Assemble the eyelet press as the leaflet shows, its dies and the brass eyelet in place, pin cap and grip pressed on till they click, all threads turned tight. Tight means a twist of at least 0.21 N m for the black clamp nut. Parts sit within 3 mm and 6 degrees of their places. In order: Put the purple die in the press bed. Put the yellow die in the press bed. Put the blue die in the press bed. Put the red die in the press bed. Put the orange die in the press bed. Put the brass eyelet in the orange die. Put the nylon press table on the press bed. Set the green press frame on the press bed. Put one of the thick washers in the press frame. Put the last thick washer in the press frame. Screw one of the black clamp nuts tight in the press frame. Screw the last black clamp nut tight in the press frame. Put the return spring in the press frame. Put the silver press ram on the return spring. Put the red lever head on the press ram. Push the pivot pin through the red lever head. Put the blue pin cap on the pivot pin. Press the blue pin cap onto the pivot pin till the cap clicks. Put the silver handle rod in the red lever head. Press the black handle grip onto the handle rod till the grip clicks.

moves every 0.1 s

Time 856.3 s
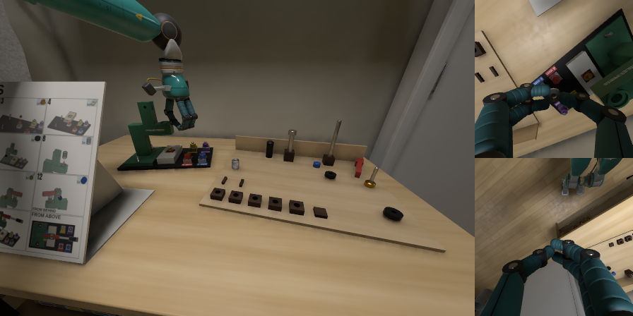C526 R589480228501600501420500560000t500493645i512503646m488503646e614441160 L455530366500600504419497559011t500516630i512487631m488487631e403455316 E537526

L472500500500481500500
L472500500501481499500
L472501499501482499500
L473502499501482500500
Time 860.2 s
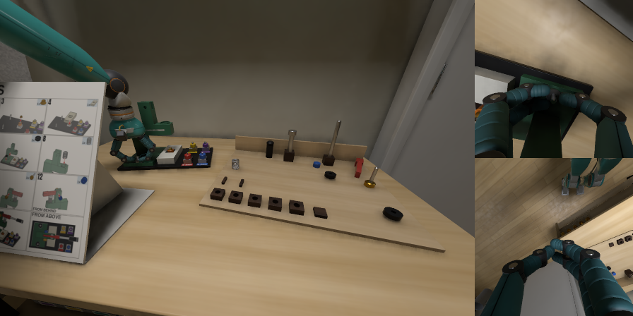C526 R589480227501600501420500560000t500493645i512503646m488503646e614441160 L417558366499600507406501467011t500516629i512487631m488487631e390457308 E537526

hold
hold
hold
hold
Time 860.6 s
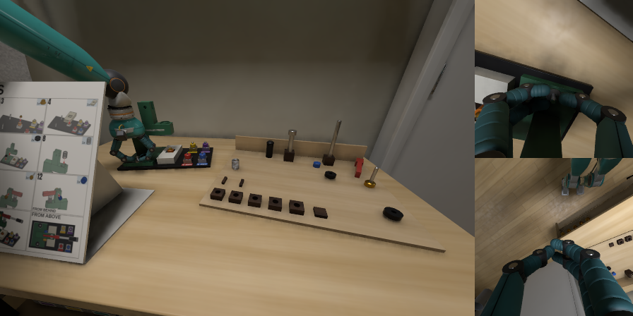C526 R589480228501600501420500560000t500493645i512503646m488503646e614441160 L417558366499600507406501467011t500516630i512487631m488487631e390457307 E537526

hold
Lt500492496i500507497m500507497
Lt500497499i500503499m500503499
Lt500501500i500499500m500499500
Lt500502500i500498500m500498500
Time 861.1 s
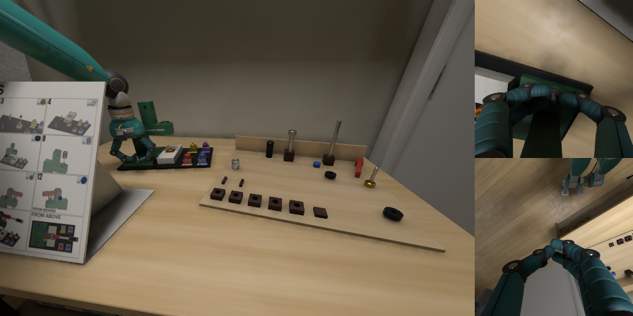C526 R589480228501600501420500560000t500493645i512503646m488503646e614441160 L417558366499600507406501467012t500516630i512487631m488487631e390457307 E537526

Lt500504500i500496500m500496500
Li500496500m500496500
Li500496500
Li500497500
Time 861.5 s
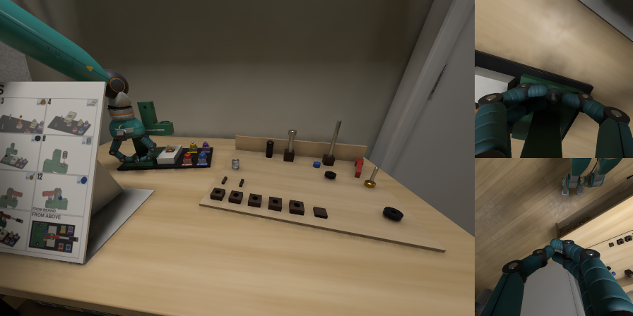C526 R589480228501600501420500560000t500493645i512503646m488503646e614441160 L417558366499600507406501467020t500519630i512483630m488483631e390457307 E537526

Lt500502500i500497500m500498500
L500499500i500498500
L500497500t500501500i500499500
L500491499m500499500
L501485499t500502500i500497500m500497499
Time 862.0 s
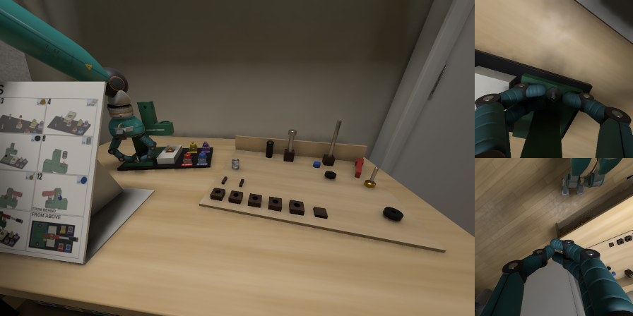C526 R589480228501600501420500560000t500493645i512503646m488503646e614441160 L417556365499600507406501467023t500521630i512481631m488481631e390456307 E537526

L506475497500501500500t500508500i500492500m500491499
L513469494500504500500i500492500
L528477489500508500500m500494500
L545491484499513500500
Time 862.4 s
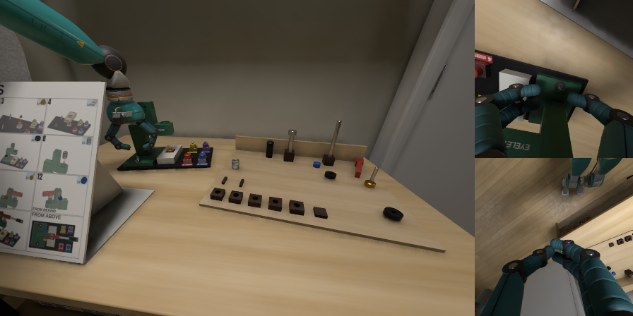C526 R589480228501600501420500560000t500493645i512503646m488503646e614441160 L423546363499600507404501473037t500528630i512474631m488473630e388451304 E537526

L553499482499515500500
L554500482499515500500
L554500481499515499500
L554500481499516499500
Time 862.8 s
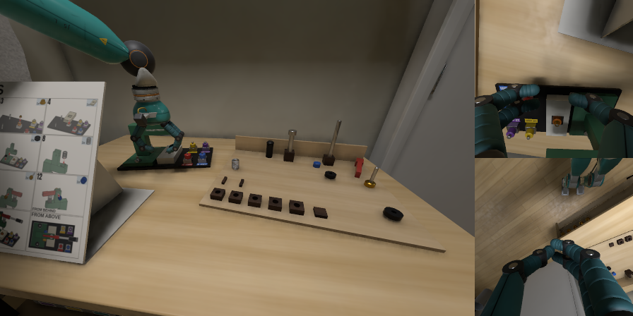C526 R589480228501600501420500560000t500493645i512503646m488503646e614441160 L446545355501600506400501495039t500529630i512473631m488473630e393455309 E537526

L553500482500516500500
L553501481500516500500e525512518
L554500481500515500500
L554500482500515500500
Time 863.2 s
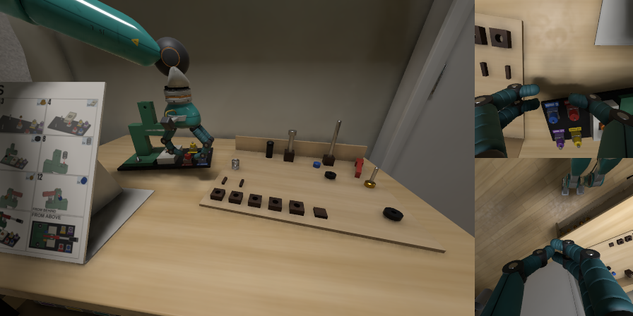C526 R589480227501600501420500560000t500493645i512503646m488503646e614441160 L470545347502600506402501519039t500529630i512473631m488473630e404461317 E537526

L553501482499515499500
L553500482500515499500
L553500481500516500500
L553500481500516500500e543511512
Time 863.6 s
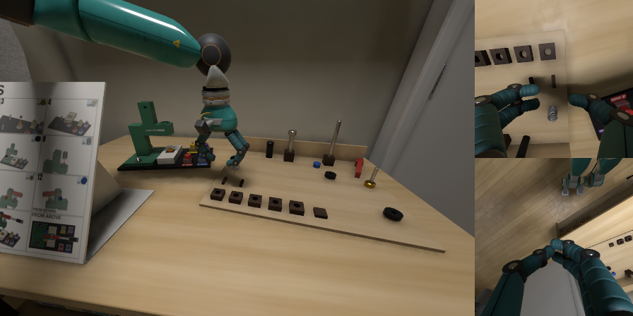C526 R589481228501600501420500560000t500493645i512503646m488503646e614441160 L493546339504600505409501541039t500529630i512473631m488473630e420468324 E537526

L553500482500515499500e545509510
L553500482500515499500e546509507
L553501482500515499500
L554499482501516499500
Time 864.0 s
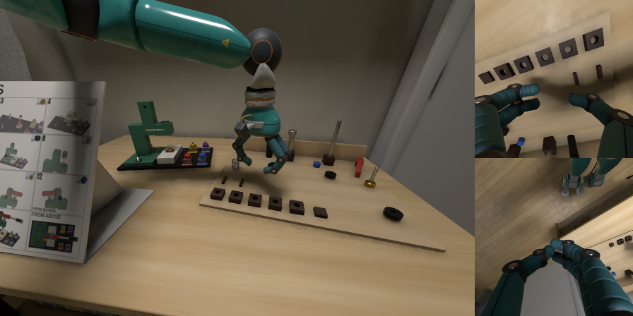C526 R589480228501600501420500560000t500493645i512503646m488503646e614441160 L516545331505600504421502561039t500529630i512473631m488473630e440472327 E537526

L553501481501516500500
L553501481501515499500
L553501482501515499500
L553501482501515499500
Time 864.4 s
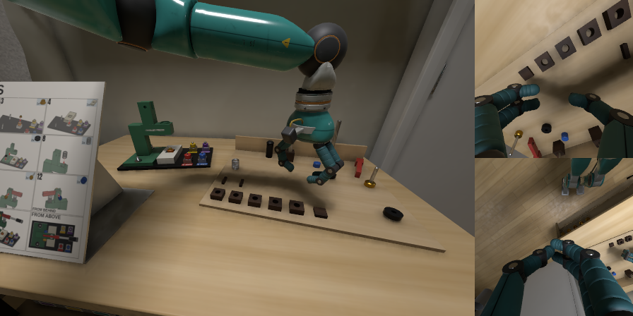C526 R589480228501600501420500560000t500493645i512503646m488503646e614441160 L539546323506600503437501578039t500529630i512473631m488473630e462475325 E537526

L553502481501515499500
L554503481501516499500
L554503482501516499500
L553504482501515499500
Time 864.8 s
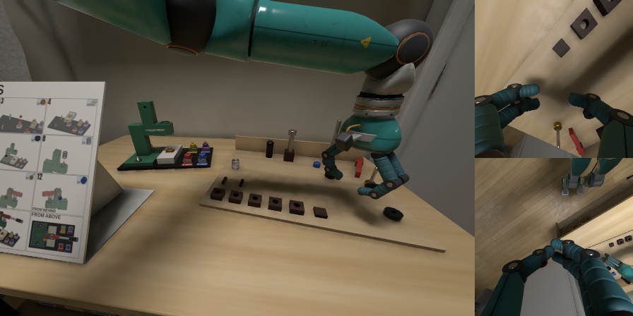C526 R589480228501600501420500560000t500493645i512503646m488503646e614441160 L563547315507600503457501590039t500529630i512473631m488473630e484478315 E537526

L548507483501514498500
L542511486501512498500
L527514491501507499500
L512514497501503499500
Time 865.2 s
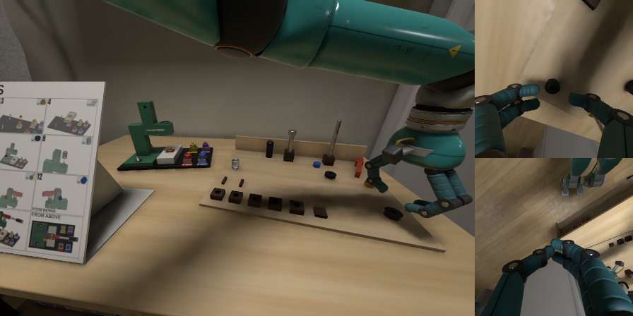C526 R589480228501600501420500560000t500493645i512503646m488503646e614441160 L580551309509600502473500596039t500529630i512473631m488473630e501481301 E537526

L503509501
L500504501
hold
hold
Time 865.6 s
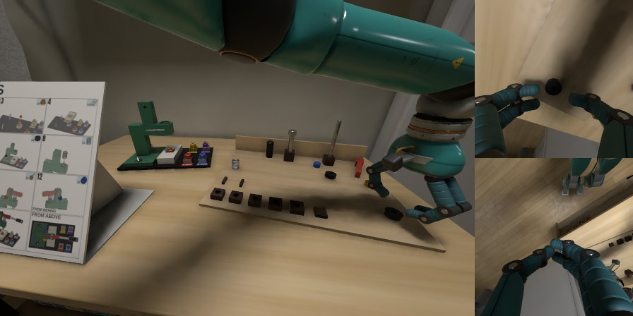C526 R589480228501600501420500560000t500493645i512503646m488503646e614441160 L581554309509600502474500596039t500529630i512473631m488473630e502482299 E537526

hold
L499504500
L500509500
L500515501
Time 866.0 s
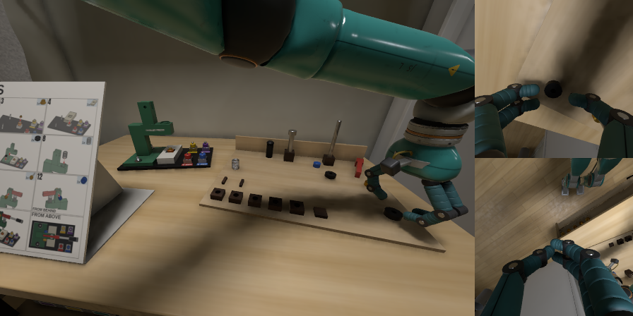C526 R589480228501600501420500560000t500493645i512503646m488503646e614441160 L581556309510600502474500596039t500529630i512473631m488473630e502483299 E537526

L501517501501500499500
L501513500
L501508500
hold
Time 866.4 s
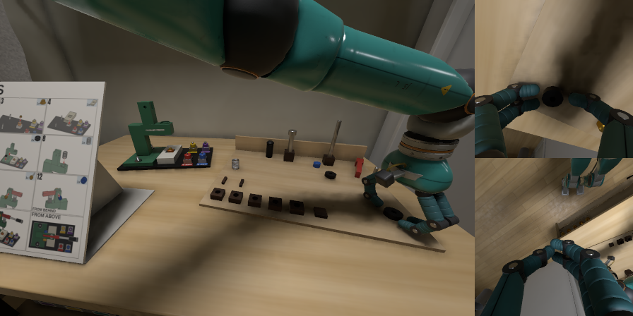C526 R589480228501600501420500560000t500493645i512503646m488503646e614441160 L581561309510599503474499596039t500529630i512473631m488473630e503486297 E537526

L500502500
hold
L500500500t500489500i500508500m500508500
Lt500497500i500501500m500501500
Lt500495498i500503499m500502499
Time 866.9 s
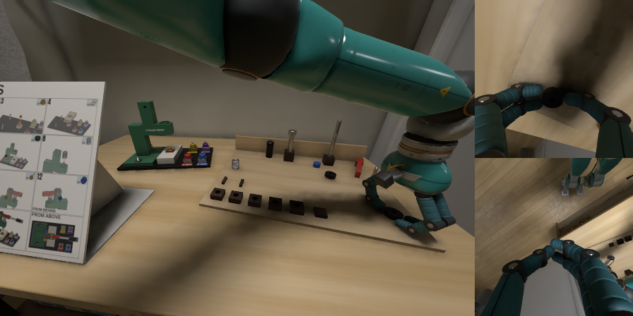C526 R589480228501600501420500560000t500493645i512503646m488503646e614441160 L581561309510599503474499596030t500523630i512476631m488476631e503486297 E537526

Lt500498500i500505500m500505500
Lt500493500i500505500m500505500
Lt500498501
Lt500498500i500505500m500505500
Lt500502499i500502499m500501499
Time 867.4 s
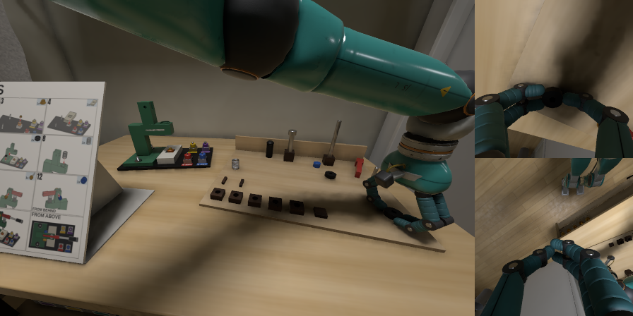C526 R589480228501600501420500560000t500493645i512503646m488503646e614441160 L581561309510599503474500596023t500520630i512480631m488480631e503486297 E537526

Lt500498498i500503499m500503499
Lt500494496i500504497m500504497
Lm500504498
Lt500493497i500506498m500506498
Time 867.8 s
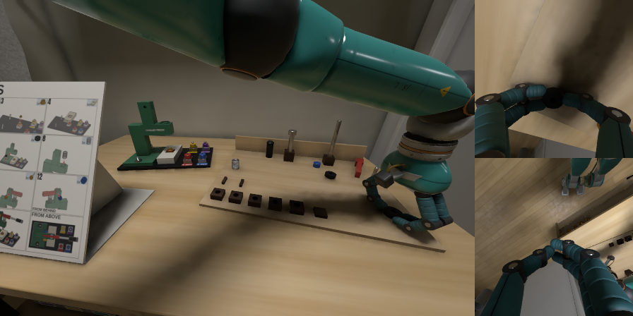C526 R589480228501600501420500560000t500493645i512503646m488503646e614441160 L581561309510599503474499596021t500520628i512482630m488482630e503486297 E537526

Lt500494498
hold
Lt500494498
L500495500
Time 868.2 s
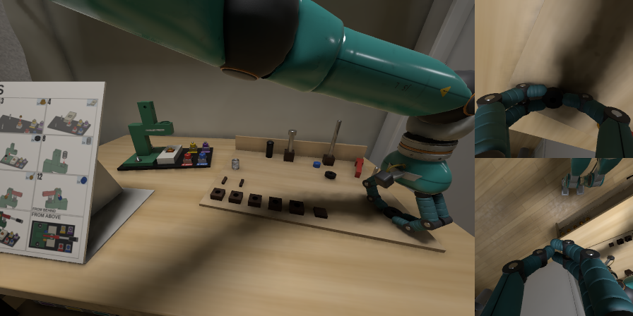C526 R589480228501600501420500560000t500493645i512503646m488503646e614441160 L581561309510599503474500596020t500519628i512482630m488482630e503486297 E537526

L500487500
L500481500
L500482500
L500487500
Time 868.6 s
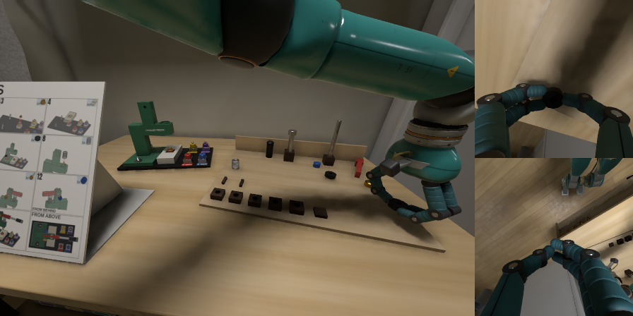C526 R589480228501600501420500560000t500493645i512503646m488503646e614441160 L581555309511599503474500596020t500519629i512482630m488482630e502483299 E537526

hold
hold
hold
L500500500
hold
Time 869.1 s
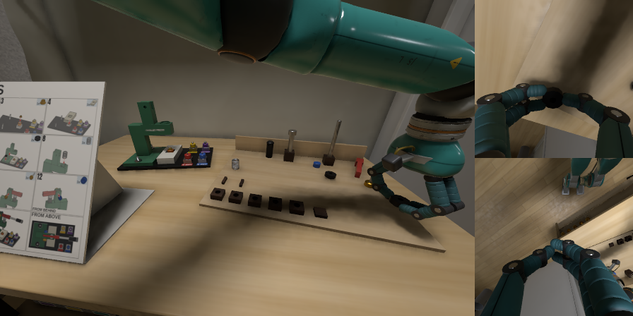C526 R589480228501600501420500560000t500493645i512503646m488503646e614441160 L581553309510599503474500596020t500519629i512482630m488482630e502482300 E537526

B497504494
B492512483
B487521471
B483527462
